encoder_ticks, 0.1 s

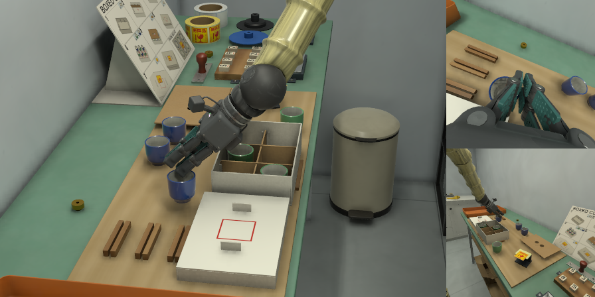R joints 140 -5 50 109 73 36 105, 710 255 905, 66 26 -70, 37 -93 0, 5. Torso joints 443. Base. Camera 75 1362 1614, 39 -79 -47, -91 -42 -3
3645,1995,2614,3283,2874,2453,3245,5,443,0,0,2048

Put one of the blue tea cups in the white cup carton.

3689,2042,2618,3313,2915,2412,3164,0,443,0,0,2048
